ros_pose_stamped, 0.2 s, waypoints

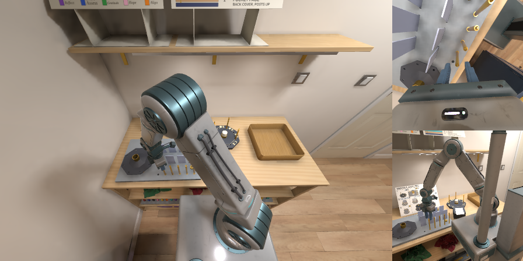R 335 337 143, 0 0 -100, -86 -52 0, 34. Base. Head -1 49. Camera 1 149 811, 66 -1 -75, -1 -100 0
pose: {position: {x: 0.3347, y: 0.3368, z: 0.1431}, orientation: {x: -0.871, y: 0.491, z: 0.000, w: 0.001}}
gripper: {position: 0.0342}
base: {forward: 0.0000, left: 0.0000, turn_left: 0.000}
head: {pan: -0.010, tilt: 0.850}

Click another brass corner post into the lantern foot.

pose: {position: {x: 0.3348, y: 0.3370, z: 0.1170}, orientation: {x: -0.871, y: 0.491, z: 0.000, w: 0.001}}
head: {pan: -0.010, tilt: 0.849}
